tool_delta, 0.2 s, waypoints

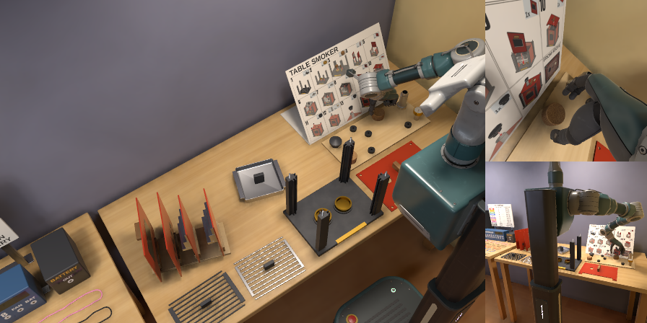R 390 1409 1245, 0 100 0, 78 0 63, 66, tips 15 6 125, 24 87 126, 6 87 125, -10 40 66, -22 39 59. Base. Camera 1477, -7 81 59, 100 9 0

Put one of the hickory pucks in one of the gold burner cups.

R500500522500500500495t501506500i500497500m500496499r500500499l500500499 B500500500
